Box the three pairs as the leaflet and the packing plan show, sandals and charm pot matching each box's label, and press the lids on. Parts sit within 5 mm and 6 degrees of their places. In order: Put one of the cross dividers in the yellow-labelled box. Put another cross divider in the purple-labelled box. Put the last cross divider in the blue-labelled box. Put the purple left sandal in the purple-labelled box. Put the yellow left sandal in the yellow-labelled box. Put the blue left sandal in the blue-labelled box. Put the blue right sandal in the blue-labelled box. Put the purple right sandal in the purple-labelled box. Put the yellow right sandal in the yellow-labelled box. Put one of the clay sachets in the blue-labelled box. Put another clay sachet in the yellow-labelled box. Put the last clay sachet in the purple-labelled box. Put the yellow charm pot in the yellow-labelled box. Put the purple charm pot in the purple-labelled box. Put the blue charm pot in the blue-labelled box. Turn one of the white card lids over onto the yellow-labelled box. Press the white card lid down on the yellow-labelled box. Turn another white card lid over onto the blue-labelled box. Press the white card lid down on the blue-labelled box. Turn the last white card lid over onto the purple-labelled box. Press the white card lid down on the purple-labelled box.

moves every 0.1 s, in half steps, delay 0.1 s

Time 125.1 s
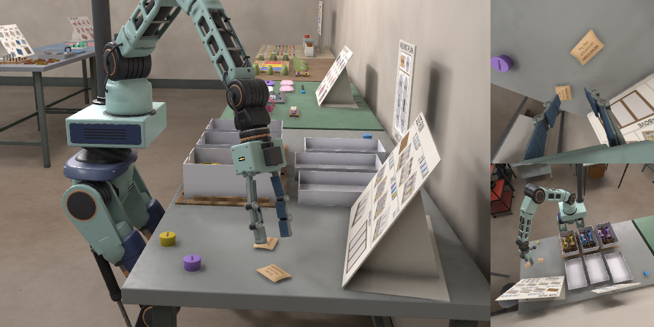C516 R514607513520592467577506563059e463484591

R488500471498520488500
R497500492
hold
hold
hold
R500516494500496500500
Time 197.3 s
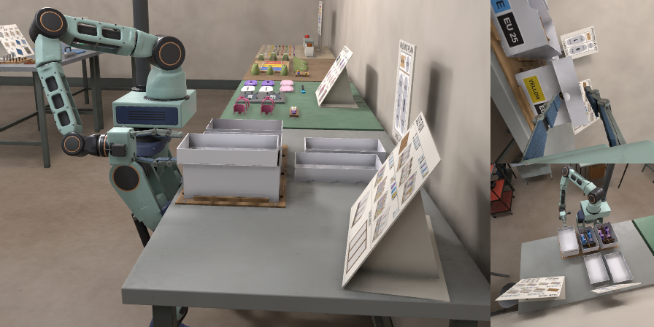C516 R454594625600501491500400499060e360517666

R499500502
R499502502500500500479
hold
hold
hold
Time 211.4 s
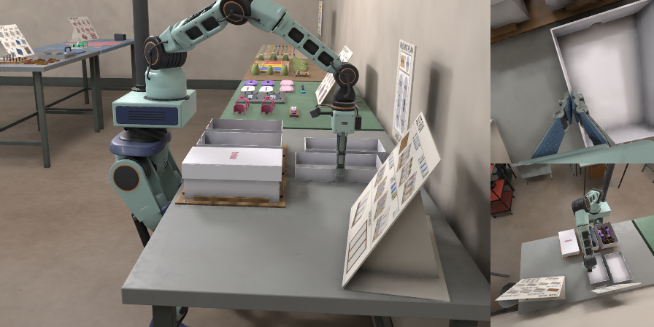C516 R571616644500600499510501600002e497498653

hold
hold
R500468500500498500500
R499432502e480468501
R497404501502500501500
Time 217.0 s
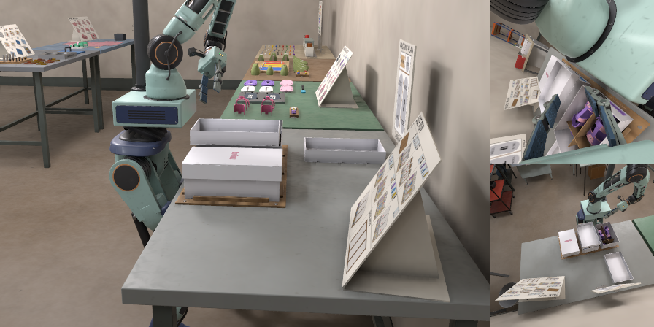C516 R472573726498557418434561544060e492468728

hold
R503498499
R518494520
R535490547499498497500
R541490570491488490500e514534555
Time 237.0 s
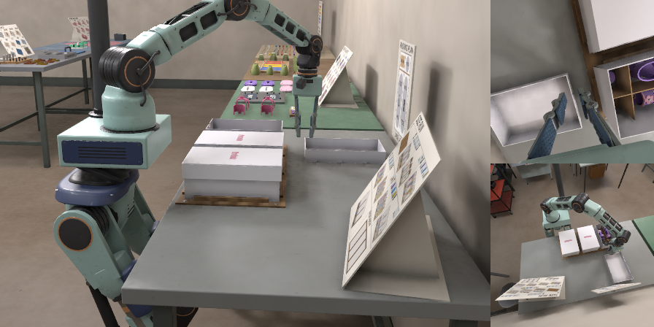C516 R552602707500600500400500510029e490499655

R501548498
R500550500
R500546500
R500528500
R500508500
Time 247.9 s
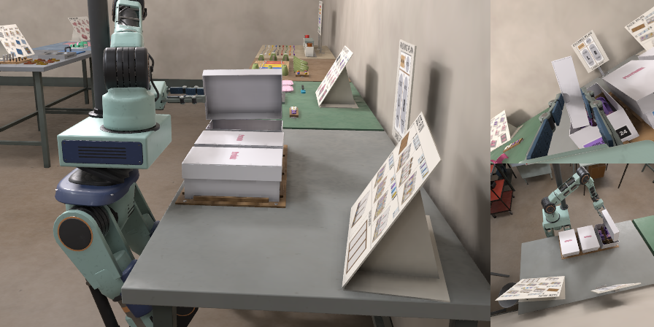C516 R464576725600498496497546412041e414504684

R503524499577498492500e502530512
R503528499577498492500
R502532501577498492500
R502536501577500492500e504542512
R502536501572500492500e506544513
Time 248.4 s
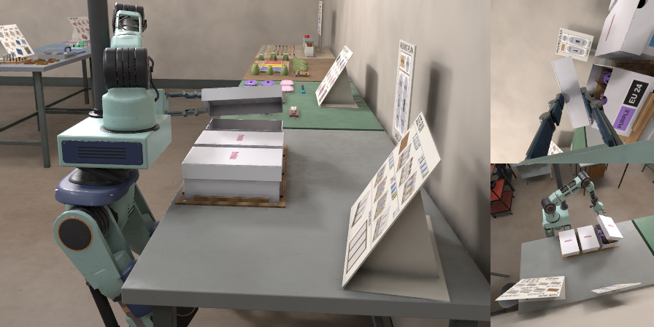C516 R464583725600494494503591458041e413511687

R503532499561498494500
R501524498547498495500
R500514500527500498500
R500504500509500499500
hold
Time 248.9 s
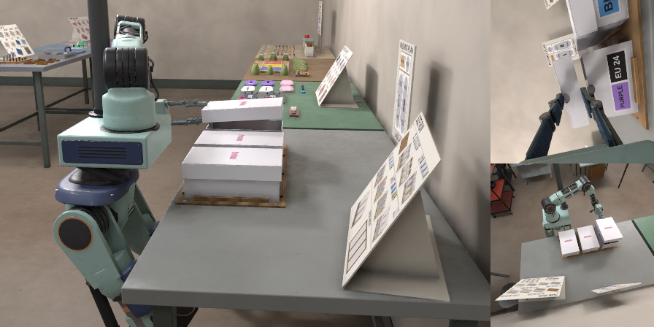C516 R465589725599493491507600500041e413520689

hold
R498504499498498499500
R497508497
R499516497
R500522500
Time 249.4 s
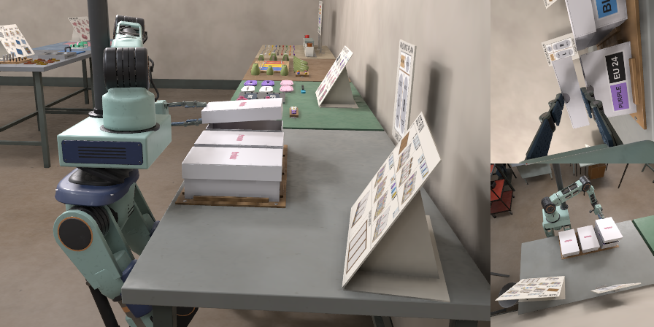C516 R464590725599493492507600500041e413520689

R500526500e504528506
R500526500e510528506
R504518500e506514502
R509510499e496502498
R507504499500500504500
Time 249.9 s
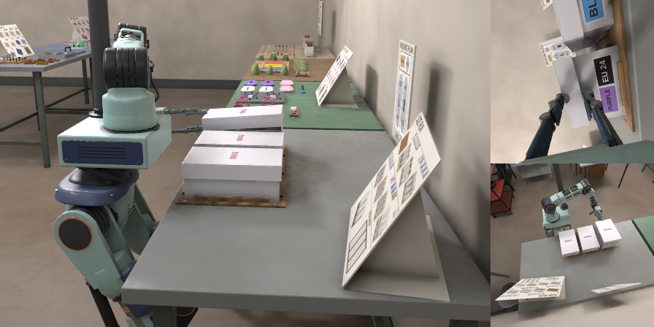C516 R465596725599493492507600499041e414526690

R504504500501500507500
R502504501501500509500
R503506499501500509500e494486498
R500512500
R498520499
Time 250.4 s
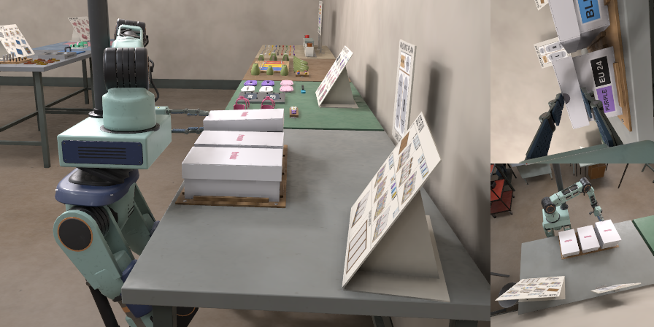C516 R466598725600499492501600500041e413523689

R497524501
R497522501500500504508
R497518501
hold
hold
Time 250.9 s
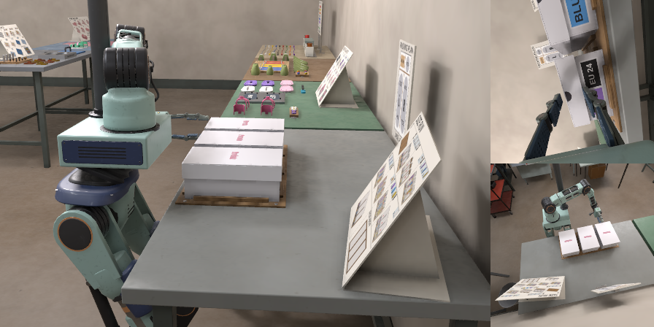C516 R465603725600500492500600500050e413527690

hold
R500500500
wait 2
R474492500502502501500e504502502
R454482501507508505480e503492499
R465466501519524516500e500464494
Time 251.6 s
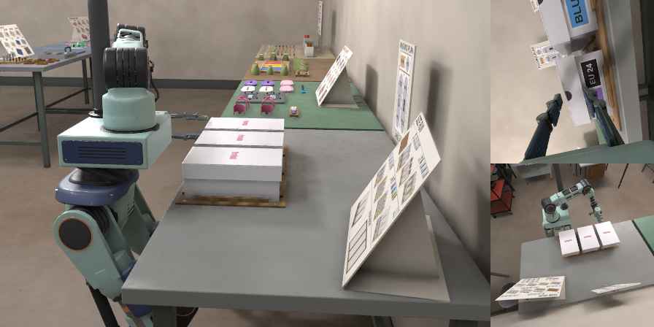C516 R463602725600501491499600501050e413526690

R486450498530540527500e506438490
R497442497537548532500e510426487
R503444497539550531500e524428484
R510448497543552528500e542438487
R519460497541550525500
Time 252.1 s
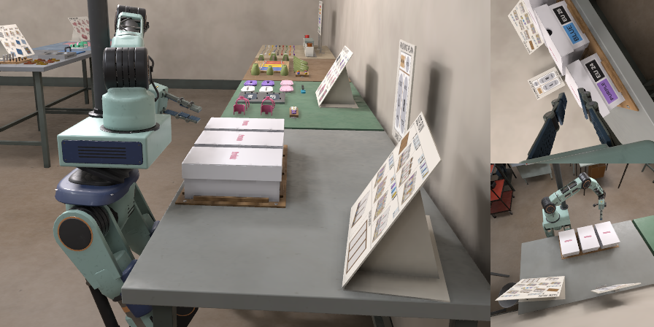C516 R458589724587530462482593532030e416511687

R527468496543550522500
R536472497544552520500
R545482496543552517500
R551490497543552517500
R558496495543552515500
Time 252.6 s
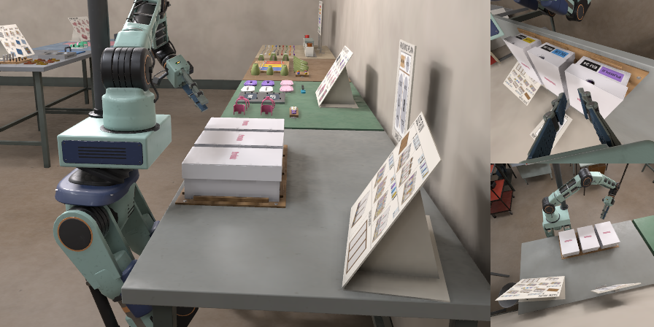C516 R467580724554565447492567574030e433497682

R562498495544554514500
R562500497543554511500
R564500498543554511500
R560502496544554509500
R559502498542554508500
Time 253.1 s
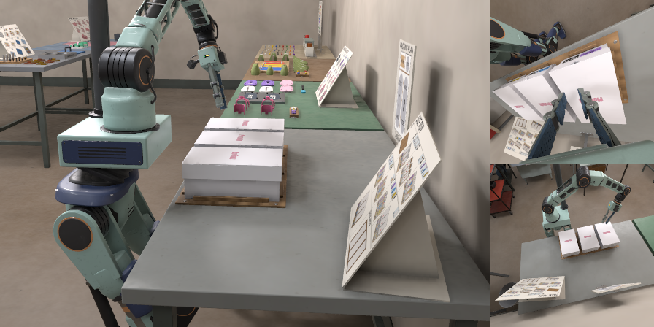C516 R483580722520590461530533590030e452484670

R559500498543556506500
R558500500543554506500
R548500498536546506500
R538500498528538505500
R522500500514520502500
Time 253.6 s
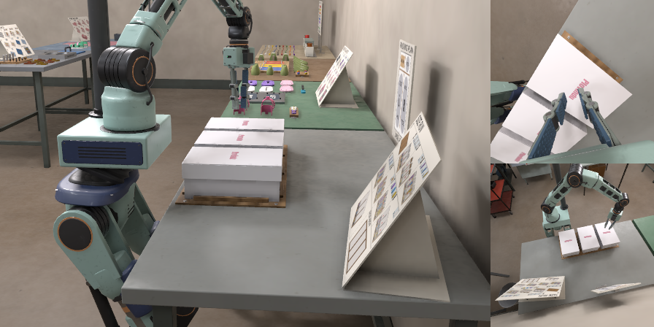C516 R500580721501600496573502569030e464472653

R508498501504506500500
R499500502
hold
R500506500
R503532499
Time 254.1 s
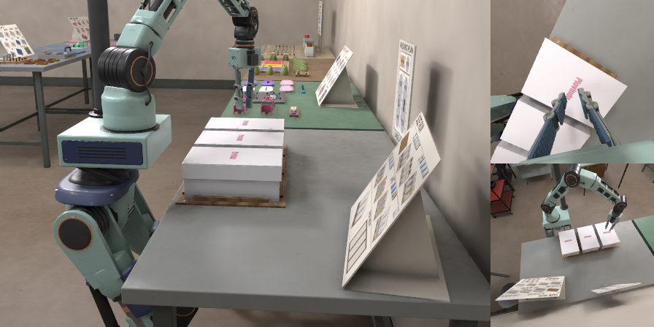C516 R502580722500600500577500564030e464472652

R505558498
R504560500
R504544500502500501500
R503530499
R501524498
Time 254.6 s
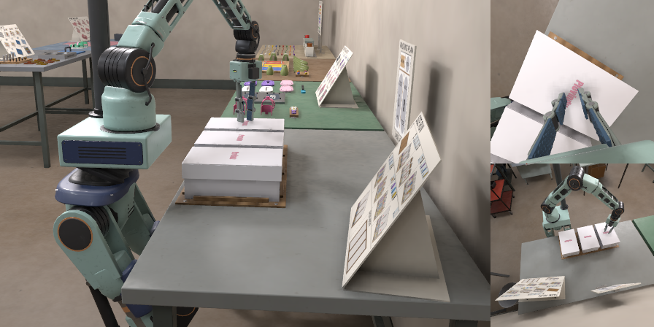C516 R503592722500600500577500564030e467476655

R500524500
R500532500
R500534500
hold
hold
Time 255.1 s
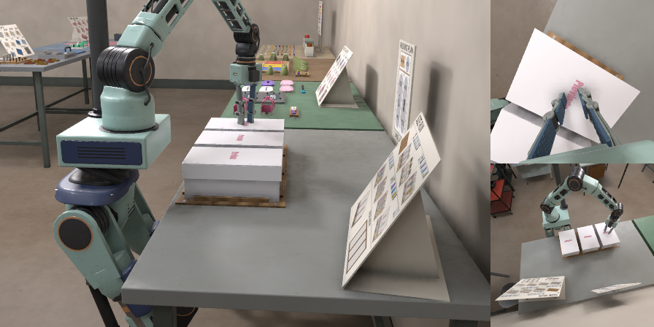C516 R503593722500600501577499564030e467477656

R500512500
R500486500e501492487
R500452500e496478479
R500418500500500500540
R498402499500500500540
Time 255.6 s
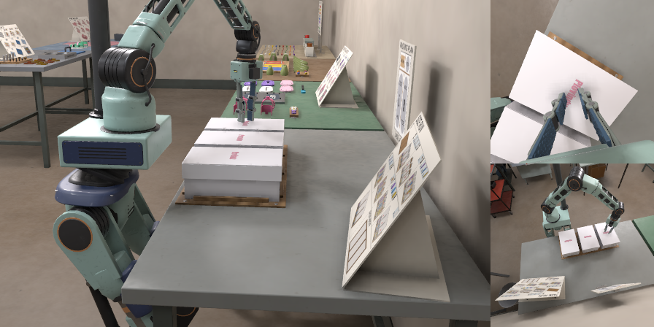C516 R503589722500600500577500564030e467475654

R500402500500500500540
R500414500500500500540
R499434502500500500539
R497466501
hold
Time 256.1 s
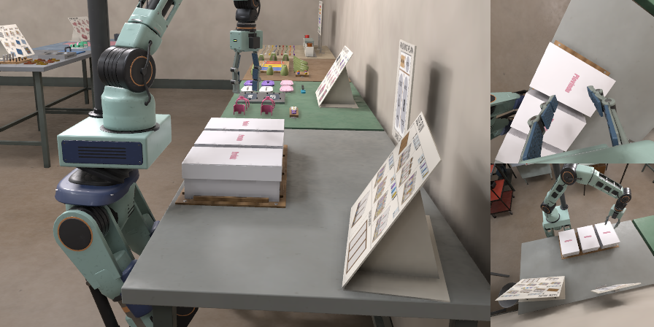C516 R503565721500600501577499564079e462468648

R500500500
hold
hold
hold
hold
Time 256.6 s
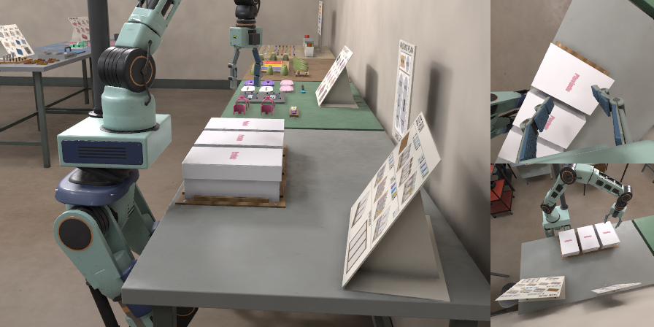C516 R503563721500600501577500564090e462467647

hold
hold
hold
hold
hold
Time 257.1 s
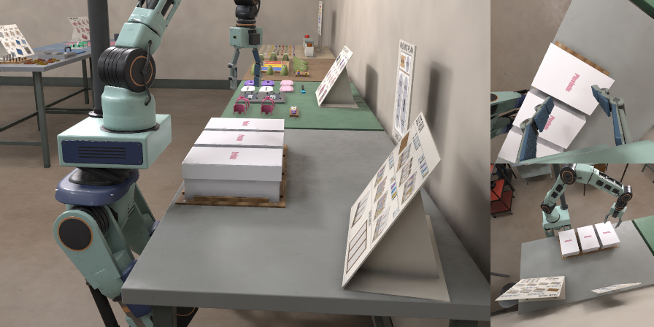C516 R503563721500600501577500564090e462467647

done
